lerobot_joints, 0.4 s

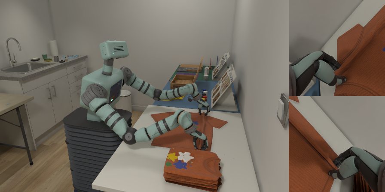R joints 59 23 -7 75 47 -97 47, 695 -217 14, 0 0 -100, 100 -1 0, 15, tips 13 23 105, 18 49 106, 4 52 105. L joints 60 25 -10 73 49 -94 46, 700 219 13, 0 0 -100, -100 1 0, 21, tips 12 -17 105, 18 -53 105, 4 -49 106. Torso joints 156. Base. Camera 707 -1239 690, -27 90 -35, 96 28 -3
{"right_j1.pos": 59.3, "right_j2.pos": 23.0, "right_j3.pos": -6.7, "right_j4.pos": 75.1, "right_j5.pos": 46.5, "right_j6.pos": -96.6, "right_j7.pos": 46.5, "right_grip.pos": 19, "right_thumb_x.pos": 12.6, "right_thumb_y.pos": 22.5, "right_thumb_z.pos": 104.9, "right_index_x.pos": 17.7, "right_index_y.pos": 49.0, "right_index_z.pos": 106.2, "right_middle_x.pos": 3.6, "right_middle_y.pos": 51.6, "right_middle_z.pos": 105.3, "left_j1.pos": 60.4, "left_j2.pos": 25.5, "left_j3.pos": -9.9, "left_j4.pos": 73.2, "left_j5.pos": 49.1, "left_j6.pos": -94.2, "left_j7.pos": 46.3, "left_grip.pos": 26, "left_thumb_x.pos": 12.3, "left_thumb_y.pos": -16.9, "left_thumb_z.pos": 104.8, "left_index_x.pos": 17.6, "left_index_y.pos": -52.6, "left_index_z.pos": 105.4, "left_middle_x.pos": 3.7, "left_middle_y.pos": -48.9, "left_middle_z.pos": 105.6, "t1.pos": 156.5, "forward.pos": 0.0, "left.pos": 0.0, "turn_left.pos": 0.0}

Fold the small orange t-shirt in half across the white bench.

{"right_j1.pos": 59.3, "right_j2.pos": 23.0, "right_j3.pos": -6.7, "right_j4.pos": 74.6, "right_j5.pos": 46.5, "right_j6.pos": -96.4, "right_j7.pos": 46.4, "right_grip.pos": 0, "right_thumb_x.pos": 12.7, "right_thumb_y.pos": 32.0, "right_thumb_z.pos": 104.2, "right_index_x.pos": 17.8, "right_index_y.pos": 38.3, "right_index_z.pos": 104.2, "right_middle_x.pos": 3.6, "right_middle_y.pos": 43.7, "right_middle_z.pos": 105.4, "left_j1.pos": 60.3, "left_j2.pos": 25.4, "left_j3.pos": -10.0, "left_j4.pos": 72.9, "left_j5.pos": 48.8, "left_j6.pos": -93.7, "left_j7.pos": 46.2, "left_grip.pos": 5, "left_thumb_x.pos": 12.9, "left_thumb_y.pos": -26.7, "left_thumb_z.pos": 104.9, "left_index_x.pos": 17.6, "left_index_y.pos": -44.6, "left_index_z.pos": 105.4, "left_middle_x.pos": 3.7, "left_middle_y.pos": -39.6, "left_middle_z.pos": 105.8, "t1.pos": 156.0, "forward.pos": 0.0, "left.pos": 0.0, "turn_left.pos": 0.0}
